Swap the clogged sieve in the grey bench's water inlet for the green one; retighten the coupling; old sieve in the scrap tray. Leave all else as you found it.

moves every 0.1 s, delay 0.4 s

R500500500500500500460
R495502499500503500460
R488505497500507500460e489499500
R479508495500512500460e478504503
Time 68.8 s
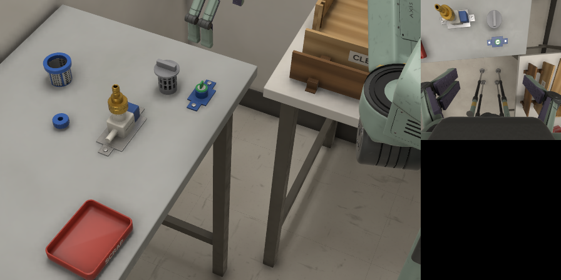C548 R506684484500600500552500586120e584658512

R471511494500516500460e470506503
R466513493500518500462e465508503
R465513492500519500500e467503499
R466513492500519501500e468504499
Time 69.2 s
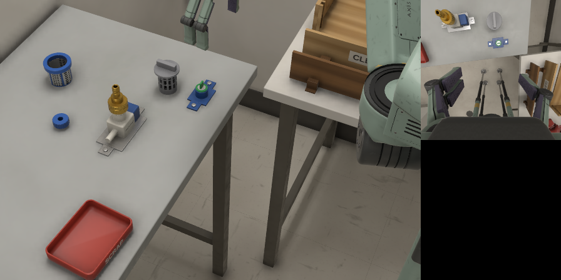C548 R501686483500600500559500580099e579658512

R467513492501519501500e468507498
R466513492500519501500e470504496
R465513492500519501500e470503493
R466513493500519501500e468509495
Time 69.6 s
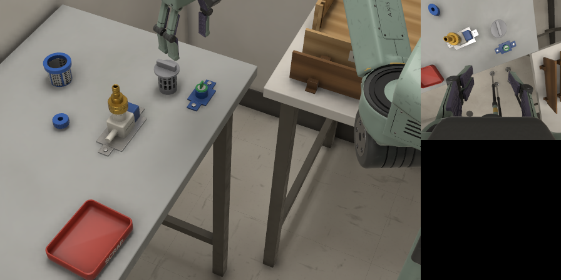C548 R487691480501600500579500562062e565660512

R467515492500519501500e469511495
R468517493500519501500
R469519493500519501500
R474524494500519500500
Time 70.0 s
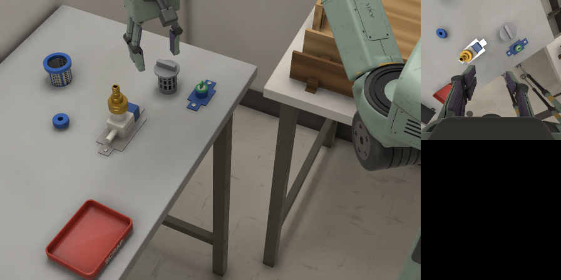C548 R473696476500600500592500538061e552663510

R479528495500519501500
R486533497500519501500e488520505
R494533499500518501500e493523509
R499530500500515501500
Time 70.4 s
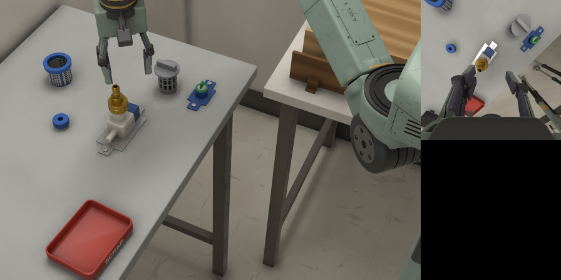C548 R461704474501600500599499512061e541665507

R500523501500512500500
R500513500500520500500
R500505500500535500500
R501501500500547500500e501501501
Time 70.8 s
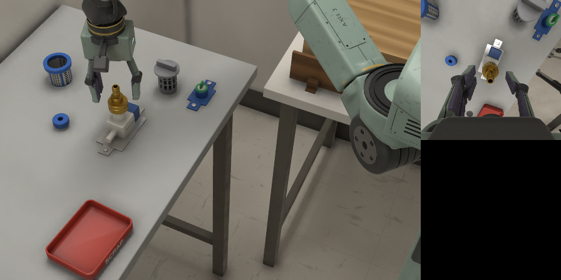C548 R457718473500600500599500486061e538672509

R501499500500551500500
R500501500500552500500e500502501
R499499500501551500500e500501500
R500500499500551500500e500501500
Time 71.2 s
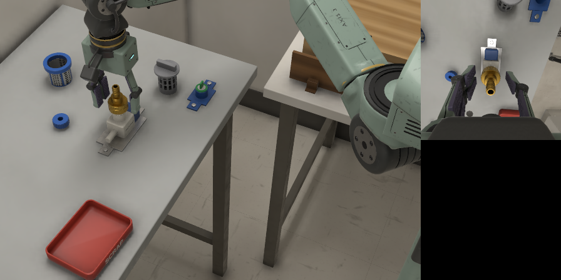C548 R457721473500600500584500445061e539672509

R500500500500552500500e499504501
R500500500500551500500
R500500500500551500500e500501501
R500500500500552500500e500502501
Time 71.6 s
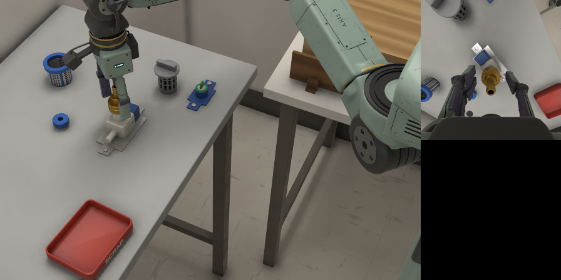C548 R457721473500600500533500406061e539672510

R500500500500551500500
R500500500500551500500e501497499
R500499500500552500500e500501501
R500501500500539500500
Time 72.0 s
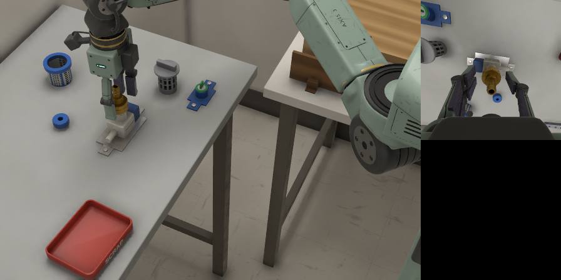C548 R457721473500600500453500412061e539673510

R500500500500519500500
hold
R500500500500500500500
hold
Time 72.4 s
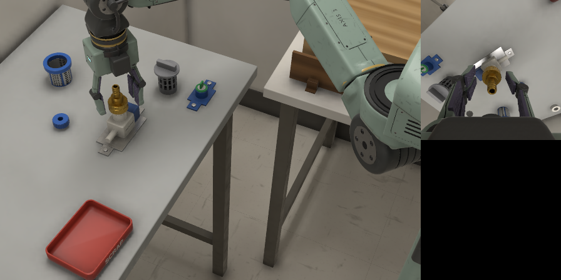C548 R457721473500600500408500461061e539672510

hold
hold
R499501500500500500460
R499502500500500500460
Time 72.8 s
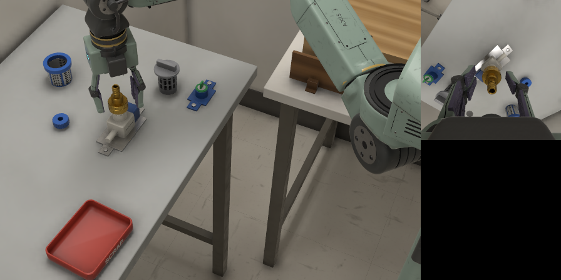C548 R457721473500600500406500465061e539672509

R499502500500500500460
R499501500500499500460
R500500500500498500460
R500500500500497500460
R500500500500496500500
R500500499500491500500
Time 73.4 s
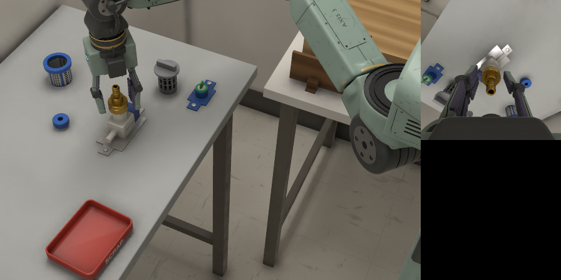C548 R457722473500600500406500465044e539672509

R500500499500472500500
R500500499500453500500
R500500500500443500500
R500500500500441500500
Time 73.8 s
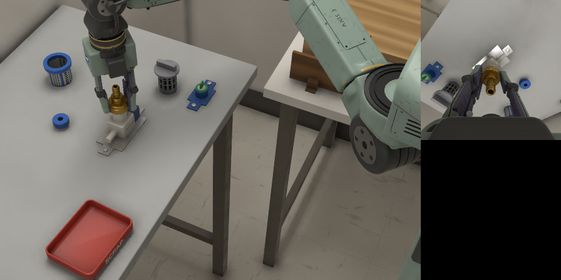C548 R457722473500600500408500460035e538673510

R500500500500441500500
R500500500500442500500
R500500500500441500500
R500500500500442500500e501502501
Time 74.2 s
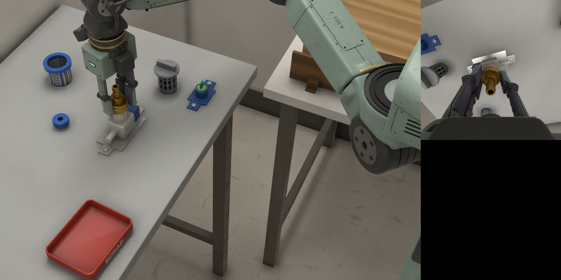C548 R456722473500600500452500412035e537678511

R500500500500441500500
R500500500500442500500e501502501
R500500501500442500500e501498500
R500500501500442500500
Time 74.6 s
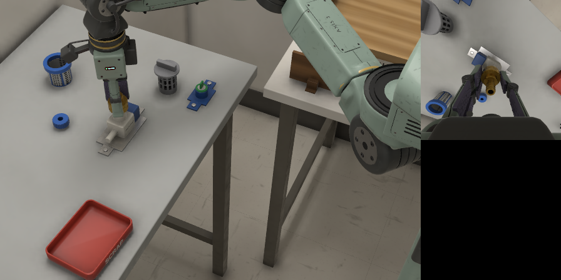C548 R457722473500600500532500405035e535682512

R500500501500442500500e498503500
R499500501500441500500e501496499
R499500501500442500500
R499500501500441500500e499502500
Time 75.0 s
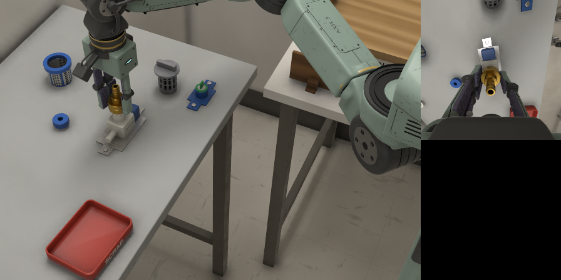C548 R457722473500600500591500460035e535682512

R499500501500441500500e500497499
R499500501500445500500
R499500500500461500500
R499500500500480500510
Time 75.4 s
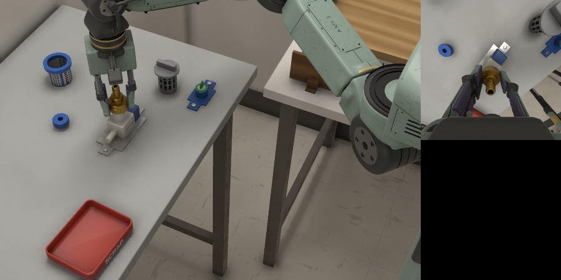C548 R457722473500600500591500541035e535682512

R499500500500492500509
hold
hold
hold
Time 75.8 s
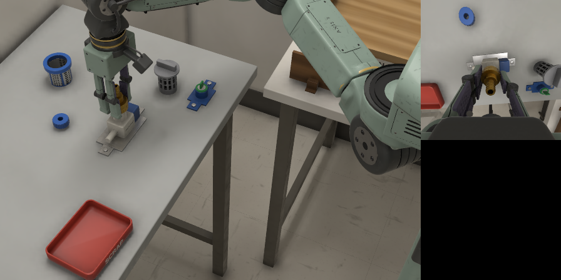C548 R457722473500600500547500588035e535683512

hold
R500500500500523500500
R500500500500546500500
R500500500500557500500
R500500500500559500500
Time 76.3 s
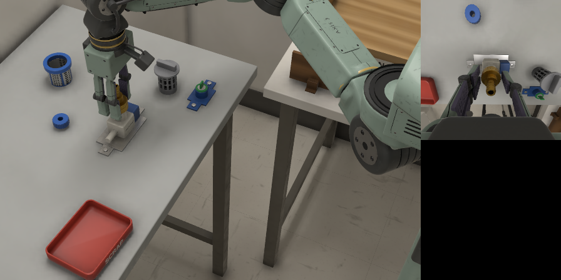C548 R457722473500600500544500590044e535683512

R500500500500559500500
R500500500500558500500
R500500501500559500500
R500500501500558500500e503492498
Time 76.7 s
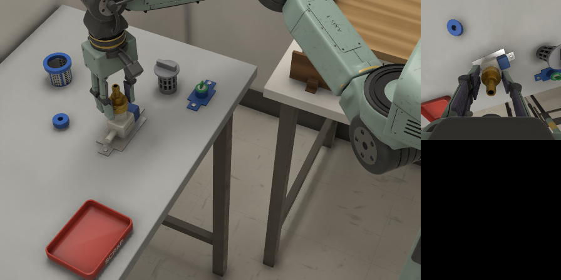C548 R457722473500600500588500548044e537678511

R500499500500558500500e502495499
R500500500500559500500e500502501
R500500500500558500500e499501500
R500500500500558500500
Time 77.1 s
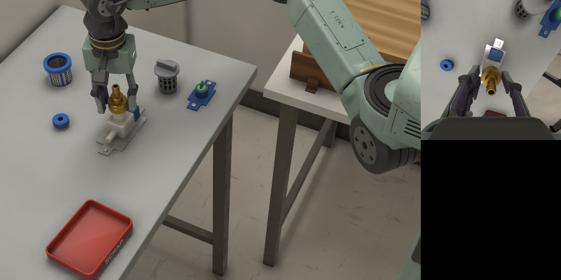C548 R457722473500600500595500468044e538673509

R500499500500558500500e501499500
R500499500500558500500e501500500
R500501500500558500500e500503501
R500500500500558500500e501501501
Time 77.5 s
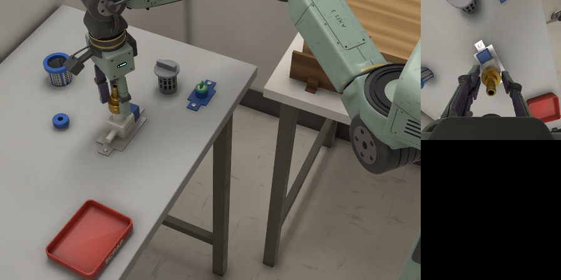C548 R457722473500600500539500408044e538672509

R500500499500559500500e500499500
R500500500500558500500e499501500
R500500500500557500500
R500500500500558500500e499503501
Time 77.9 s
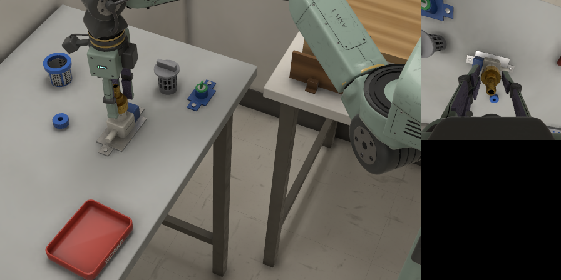C548 R457722473500600500458500409044e538672509

R500500500500557500500
R500501500500558500500e499503501
R500500500500558500500e499502500
R500500499500554500460
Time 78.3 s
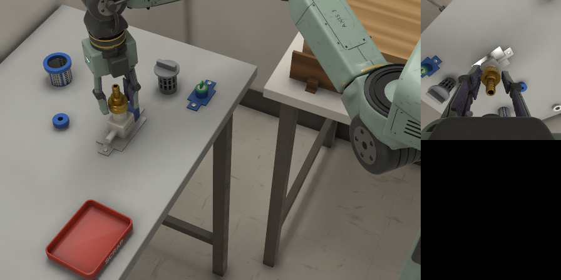C548 R457722473500600500405500470044e539672509

R500500500500535500460
R500499500500513500460
hold
hold
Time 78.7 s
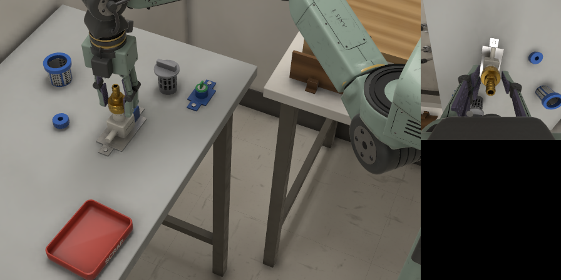C548 R457722473500600500413500549044e539672509

R500500500
hold
R500500500500500500461
hold
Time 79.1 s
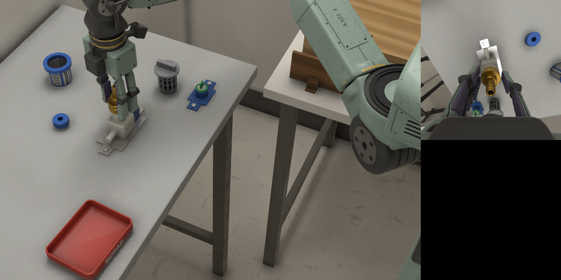C548 R456722473500600500425500566044e539671509

R500500500
hold
hold
R500500500500477500500
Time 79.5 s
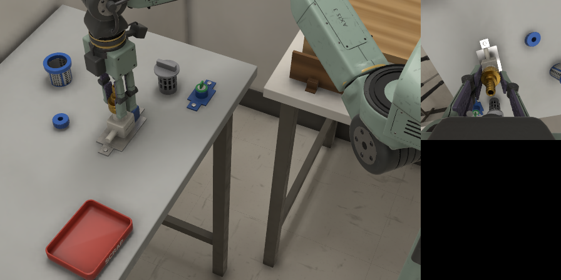C548 R457722473500600500425500566035e539671509

R500500500500455500500
R500500500500444500500
R500500500500443500500e494518505
R500500500500444500500
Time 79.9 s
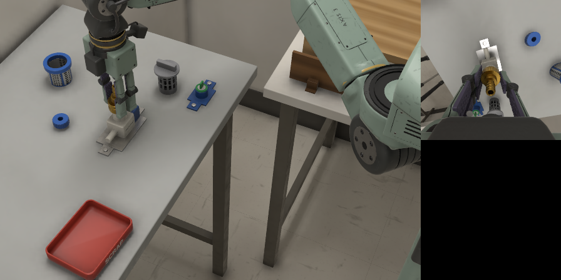C548 R457722473500600500424500564035e539671509

R500500500500443500500
R500500500500444500500
R500500500500443500500
R500500500500444500500e500500500
